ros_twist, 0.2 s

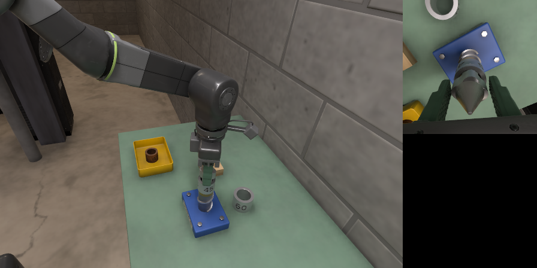R 623 45 170, 0 0 -100, -55 -83 1, 48. Camera 388 -299 600, 42 68 -60, 87 -49 5

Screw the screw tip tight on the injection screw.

twist: {linear: {x: 0.001, y: 0.000, z: -0.003}, angular: {x: 0.01, y: -0.01, z: 0.67}}
gripper: {position: 0.009}
